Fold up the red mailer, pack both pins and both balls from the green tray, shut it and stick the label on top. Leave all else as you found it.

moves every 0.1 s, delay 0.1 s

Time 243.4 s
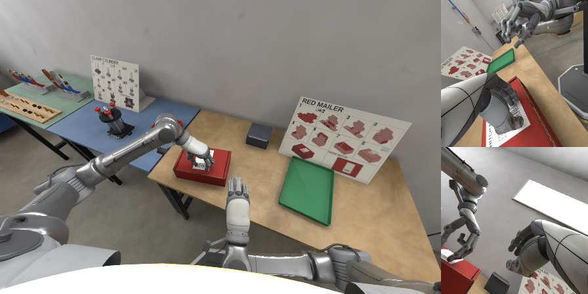C549 R516623315509541591504409540017t516534634i526568635m506568635r489543571e597636257 L482642347502600500402502520033t515473634i526423636m507424636r489456571e391605301 E506550

hold
Lt499508501
hold
R499500498
Lt499508501
R500500499
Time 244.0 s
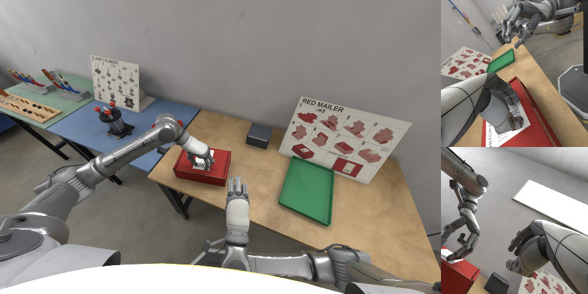C549 R516623315509540591504409540017t516534634i526568635m506568635r489543571e597636257 L482642347502600500402502520033t515473634i526424636m507424636r489456571e391605301 E506550

Lt499509501
hold
L499500499m501500500
L499493499
L499486499
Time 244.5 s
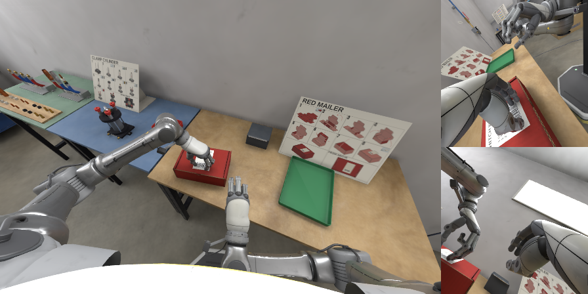C549 R516623315509541591504409540017t516534634i526568635m506568635r489543571e597636257 L482641347502600500402502520040t513480635i526424636m507424636r489456571e391604301 E506550

L500481499t500497500m500501500e500496504
L492482499t501494500
L476485500t501493499
L463487501
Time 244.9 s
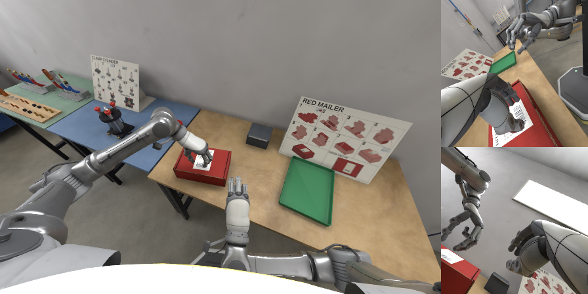C549 R516623315509541591504409540017t516534634i526568635m506568635r489543571e597636257 L477634347502600500402502520035t514476635i526424636m507424636r489456571e387601300 E506550

L458488501
L459488501
L460488501
L460487501
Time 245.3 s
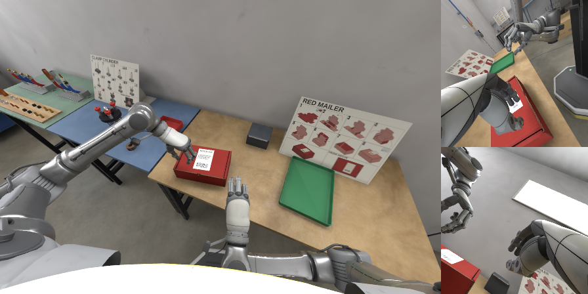C549 R516623315509541591504409540017t516534634i526568635m506568635r489543571e597636257 L460629347502600500402502520033t515474634i526424636m507424636r489456571e376593293 E506550

L460487501
L460487501
L460488501
L469490500
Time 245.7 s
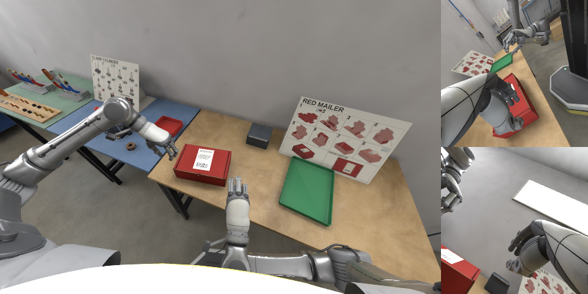C549 R516623315509540591504409540017t516534634i526568635m506568635r489543571e597636257 L443624348502600500402502520033t515474634i526424636m507424636r489456571e368585286 E506550

L485495499
hold
hold
hold
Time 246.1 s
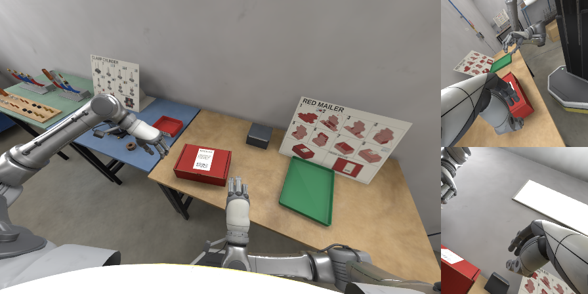C549 R516623315509541591504409540017t516534634i526568635m506568635r489543571e597636257 L439623348502600500402502520033t515474634i526424636m507424636r489456571e366583285 E506550

hold
hold
hold
hold
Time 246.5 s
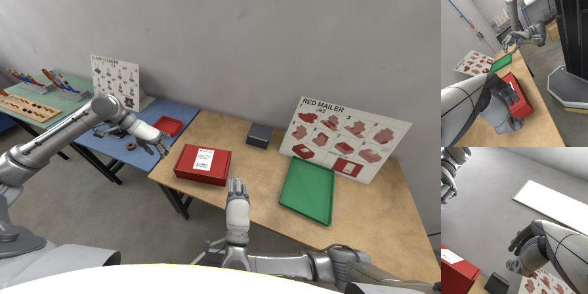C549 R516623315509541591504409540017t516534634i526568635m506568635r489543571e597636257 L439623348502600500402502520033t515474634i526424636m507424636r489456571e366583285 E506550

hold
hold
hold
hold
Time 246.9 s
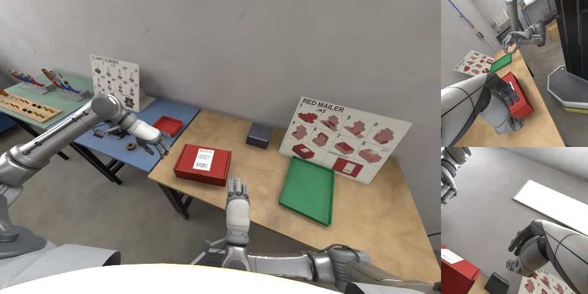C549 R516623315509541591504409540017t516534634i526568635m506568635r489543571e597636257 L439623348502600500402502520033t515474634i526424636m507424636r489456571e366583285 E506550

done
